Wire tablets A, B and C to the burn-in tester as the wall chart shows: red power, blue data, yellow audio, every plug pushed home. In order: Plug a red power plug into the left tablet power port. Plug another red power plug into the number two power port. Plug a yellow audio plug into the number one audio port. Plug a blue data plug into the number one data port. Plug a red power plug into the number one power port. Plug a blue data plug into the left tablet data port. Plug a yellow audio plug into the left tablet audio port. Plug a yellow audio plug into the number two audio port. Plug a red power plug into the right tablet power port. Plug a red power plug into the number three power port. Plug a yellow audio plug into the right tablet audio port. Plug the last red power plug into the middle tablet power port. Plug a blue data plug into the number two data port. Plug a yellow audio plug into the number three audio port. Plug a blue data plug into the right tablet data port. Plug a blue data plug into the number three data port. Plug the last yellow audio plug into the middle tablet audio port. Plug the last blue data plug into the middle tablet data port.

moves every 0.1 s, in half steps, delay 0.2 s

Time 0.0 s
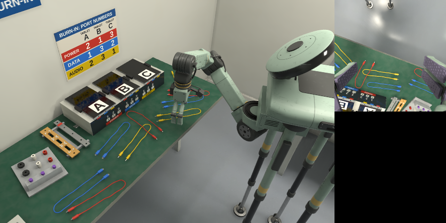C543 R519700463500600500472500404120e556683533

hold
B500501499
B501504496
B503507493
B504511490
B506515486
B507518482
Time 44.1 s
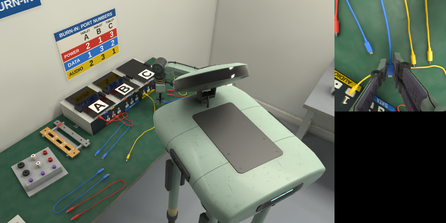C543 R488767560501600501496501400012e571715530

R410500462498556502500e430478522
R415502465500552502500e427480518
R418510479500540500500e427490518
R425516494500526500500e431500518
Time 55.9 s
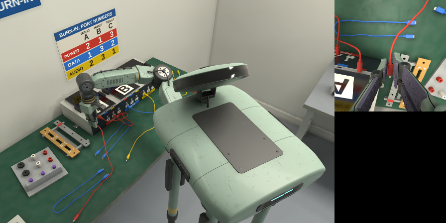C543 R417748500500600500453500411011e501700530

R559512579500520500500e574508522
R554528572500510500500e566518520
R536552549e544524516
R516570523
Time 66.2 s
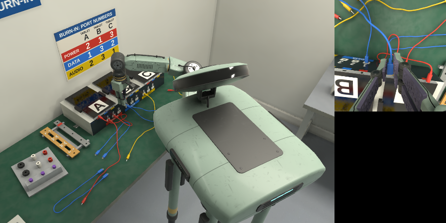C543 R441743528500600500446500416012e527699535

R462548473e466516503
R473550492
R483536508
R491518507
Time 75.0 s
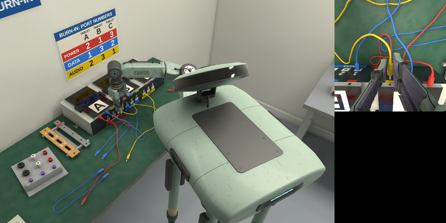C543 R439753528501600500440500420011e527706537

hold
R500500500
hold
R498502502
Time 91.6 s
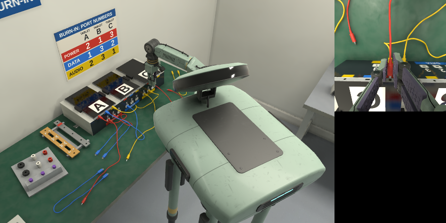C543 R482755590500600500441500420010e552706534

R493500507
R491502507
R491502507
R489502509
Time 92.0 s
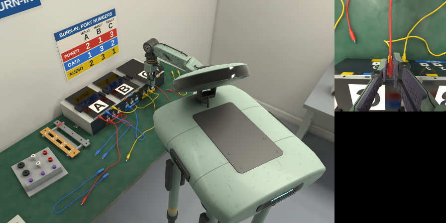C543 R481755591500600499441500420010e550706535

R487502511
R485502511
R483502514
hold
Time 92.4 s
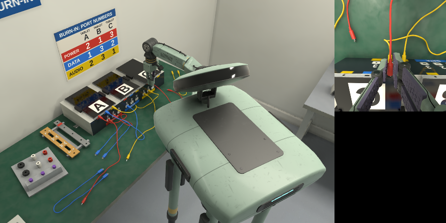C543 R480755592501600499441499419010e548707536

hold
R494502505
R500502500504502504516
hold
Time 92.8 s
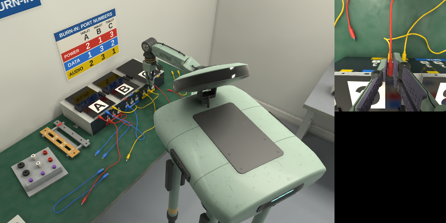C543 R479755592501600499441500420010e547707536

hold
hold
hold
hold
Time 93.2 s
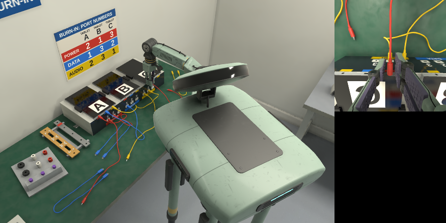C543 R479755592500600500440500420026e549707535

R504496500
R518472504500498500500
R537450511500496500500e513474487
R564460525500492500500e525482486
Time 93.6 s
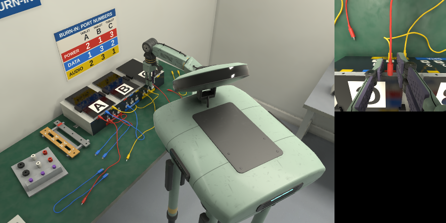C543 R480754592500600500440500420027e550706535

R590484540502486500500e537500489
R600506548500484500500e543514490
R594520546500484500500e538520495
R578544537500484500500e536524495
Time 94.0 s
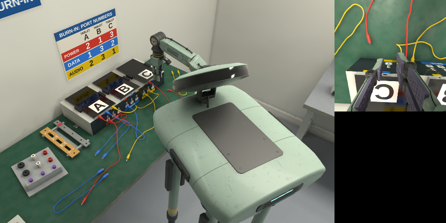C543 R496747599499600501447501415027e557705532

R552566526502486500500
R527572514502488500500
R508566503500492502500
R500540500
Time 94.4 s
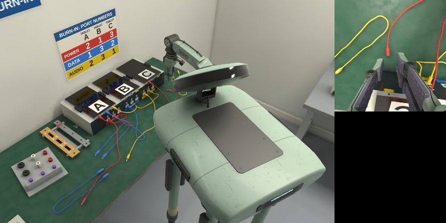C543 R510758606499600501456500410027e563712532

R500512500
hold
hold
R500522502500498498500
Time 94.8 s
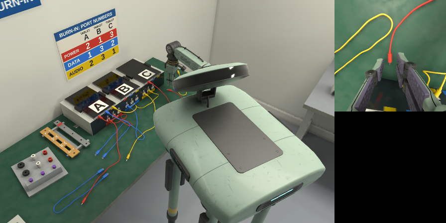C543 R511765606498600501459500409027e565715533

R500546502
R500554502500500498500e502518504
R500550500
R500538500500500498500
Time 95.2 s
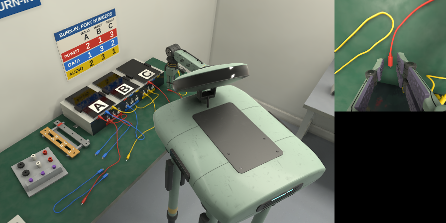C543 R511773606499600501459500409027e565718533

R502530500500500498473
R500516500
hold
R500500500
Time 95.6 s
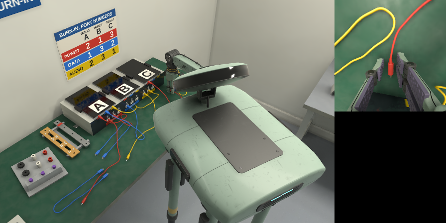C543 R511780606500600501459501409021e565721534

hold
hold
hold
hold
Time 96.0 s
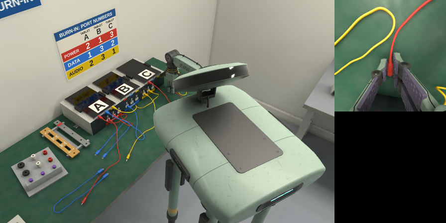C543 R511780606500600501459501409011e565721534

hold
hold
R500472500498500500500
R500442500
R500422500498502500500e486462497
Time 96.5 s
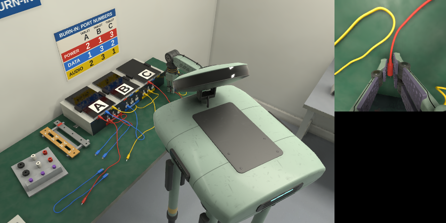C543 R511779606500600500459501409010e565720534

R498418498500504500500e486456495
R489414489500506500500e485454493
R476416476498506500500e485456491
R456428454500506500500e491460491
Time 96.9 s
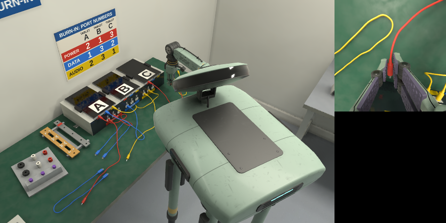C543 R511762606500600500458500409010e563711533

R438452435500506500500e497470490
R429474424498508500500e497474490
R425492420498508500500e495482494
R423500416498506500500e492484497
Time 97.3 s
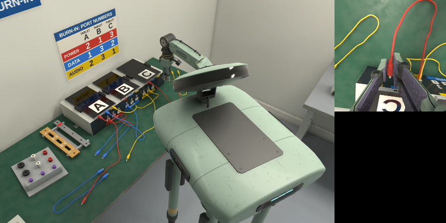C543 R500749595500600500453500412010e561704530

R425500420498506500500e486486499
R425500422498508502500e480486502
R425502420498508502500e477502510
R427502422498506500500e471516517
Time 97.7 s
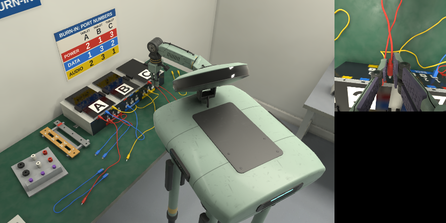C543 R483748577500600500448500414010e558700530

R427502424498506500500e465506513
R429500426500506500500
R429498426500506500500
R431498426498506500500e451512516
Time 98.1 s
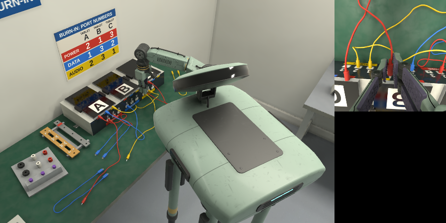C543 R467749560500600500444500417010e551700532

R434502429498506502500e449516516
R436518433
R443532441
R463554461500500500500
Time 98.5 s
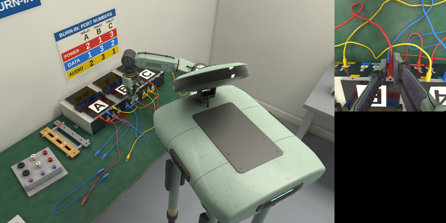C543 R452749544500600500440500420010e540702535

R483568485e489526511
R494570497e499528510
R496564500e501528510
R493552507e495524508
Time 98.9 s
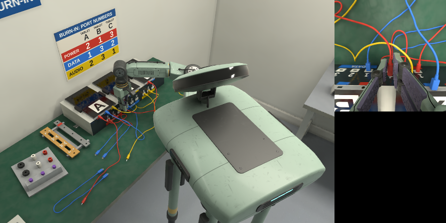C543 R445761537500600500440500420010e535707538

R487538511e491520507
R491520507e492510503
hold
hold
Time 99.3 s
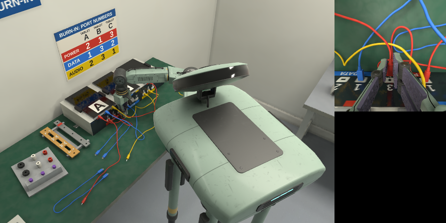C543 R443772538500600500440500420010e533711539

hold
R500500502
R498498502
R496498504
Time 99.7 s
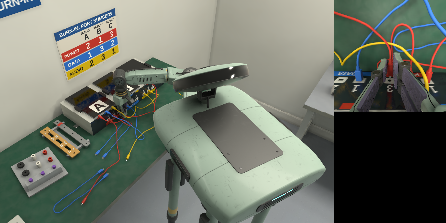C543 R443772538500600500440500420010e534711539

R494498505
R493500507
R493500507
R493500507
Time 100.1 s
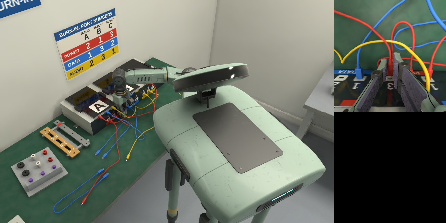C543 R442771540500600500440500420010e532711539

R493498507
R491498509
R489500509
R487500511
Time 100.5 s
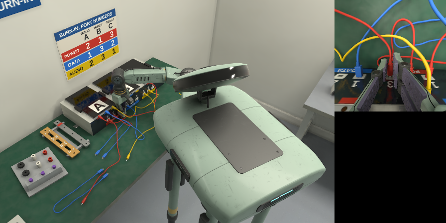C543 R441772540501600499441500420010e531712539

R485500513
R483500514
hold
hold
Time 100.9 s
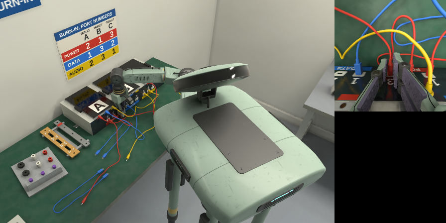C543 R440772541502600498440500420010e529712539

R496500504
R500500502502500504516
R502498500
hold
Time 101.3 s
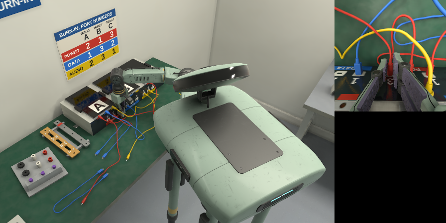C543 R440772541500600499441500420012e530712539

hold
R500496500
R500470500
R502442498e501466490
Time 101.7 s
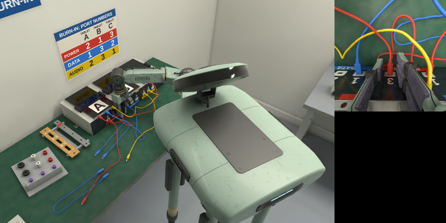C543 R440771541500600500441500420027e530712539

R504422496502500500500e501456486
R507414487502496500500e503458486
R512428457500480500500e509468487
R520444424500460500500e513478491
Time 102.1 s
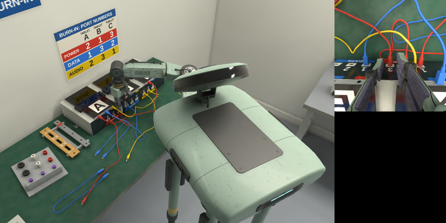C543 R441756540500600501441500419027e531704537

R524470402500436500500e514494497
R525492391500420500500e508510503
R528502383498412500500e497518506
R528502383498412500500e489522509
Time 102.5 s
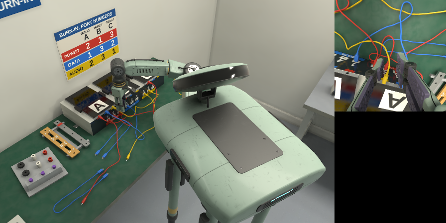C543 R446748520499600501482501402027e534702536

R526500385498410500500e477524510
R526502383498408498500e463522509
R526506387498412498500e452520506
R524514387498412500500e444524505
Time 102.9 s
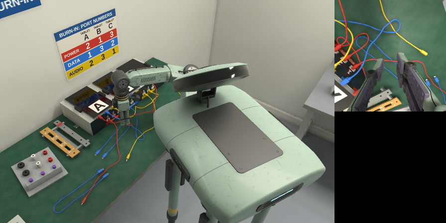C543 R452748495499600500547501412027e530706538

R522536402498414500500e438540507
R517558422498420500500e443552509
R510570455498436498500e461554509
R504570480498450498500
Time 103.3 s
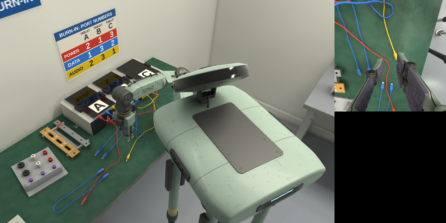C543 R456755474499600499590501457027e517714539

R502540496498472500500
R500512500
hold
R500500500
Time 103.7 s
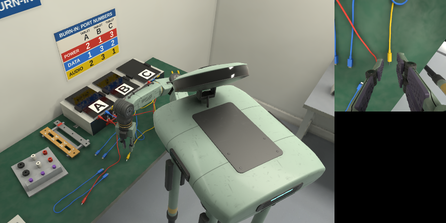C543 R457765472500600498598500480027e514721540

R500504500
R500524502
R498546502
R498554502502500500500
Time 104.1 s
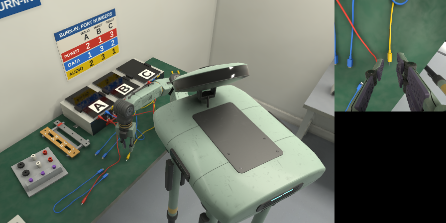C543 R457767472500600498598500480027e515723540

R498550502
R500540500502500500500
R500530500502500500473e500508502
R500518500
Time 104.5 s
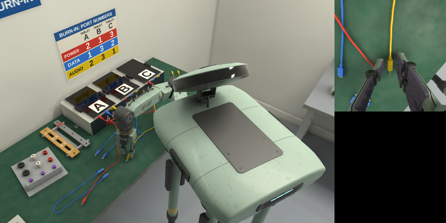C543 R457778472500600499598500480027e514728541

hold
hold
hold
hold
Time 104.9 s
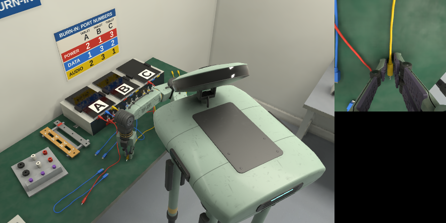C543 R457780472500600500598500480011e514729541

hold
hold
hold
hold
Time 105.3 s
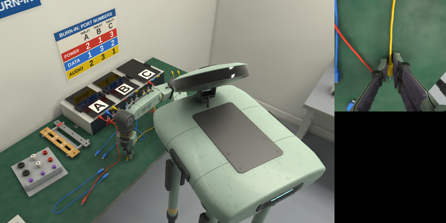C543 R457780472500600500598500480010e514729541

R500470500500502500500
R500440500500506500500
R500424500500516500500e501452494
R500418504500526498500e505444492
R503412516500534498500e517446492
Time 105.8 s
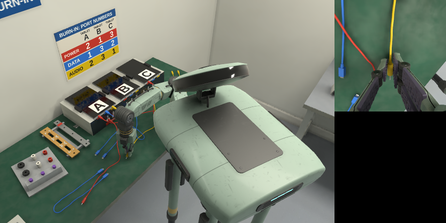C543 R457771472500600500597500476010e514723540

R511414533500538500500e544448494
R523428562500542500500e590438492
R534452589500542498500e614458492
R539474605500544498500e614490494
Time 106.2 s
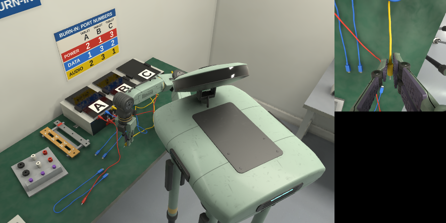C543 R458753477499600500588501452010e525710539

R539494607500544500500e609496487
R540500611502544500500e610484476
R542500611502544500500e594492474
R539500607502542500500e573506480
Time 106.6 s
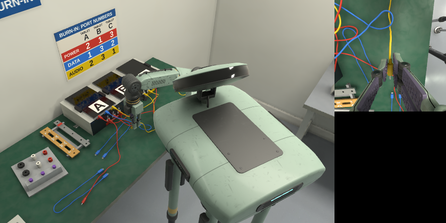C543 R467748500500600499567499426010e550708536

R537500607502542500500e559510483
R537500605502542498500e549506484
R537502603502540498500e541504484
R539502603502540500500e533504485
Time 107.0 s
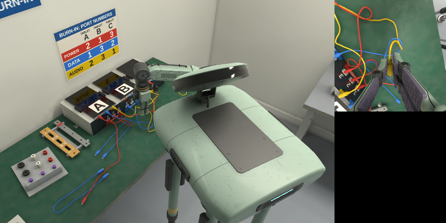C543 R475748524500600499540499408010e564710531

R537500603502540500500e527504488
R537500601502540500500e519500490
R535500599502540500500e510498495
R535500599502540500500e504498498
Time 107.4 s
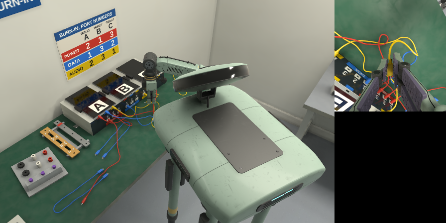C543 R484748546500600499510499401010e570710529

R535502599502540500500e496496500
R535502599502538500500
R535500597502538498500
R535500597502538498500
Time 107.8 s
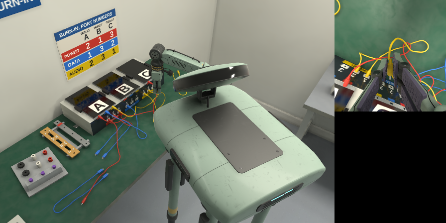C543 R492748568499600499480499402010e570710529

R532502596502538500500
R530504596502538500500e467496513
R528506594502536500500e459494516
R511516583504524498500
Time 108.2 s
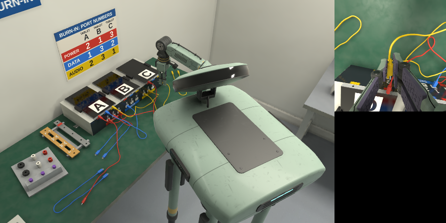C543 R500748589499600499453498412010e564711532

R490530569504510498500
R476532550
R469526533502500500500
R477514514
